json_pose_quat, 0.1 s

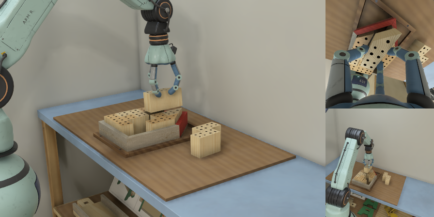R 513 112 144, 0 -6 -100, 11 -99 6, 42, tips 0 -36 147, 22 13 145, -22 13 145. Base. Camera -122 -1272 576, 40 87 -31, 90 -43 -4
{"arm": {"position": [0.513, 0.112, 0.144], "rotation": [0.031, 0.998, 0.057, -0.001], "gripper": 0.042, "thumb": [0.000, -0.036, 0.147], "index": [0.022, 0.013, 0.145], "middle": [-0.022, 0.013, 0.145]}, "base": [0.000, 0.000, 0.000]}

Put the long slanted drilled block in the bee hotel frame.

{"arm": {"position": [0.513, 0.115, 0.144], "rotation": [0.054, 0.997, 0.057, 0.002], "gripper": 0.027, "thumb": [0.000, -0.020, 0.142], "index": [0.021, 0.003, 0.143], "middle": [-0.022, 0.004, 0.143]}}
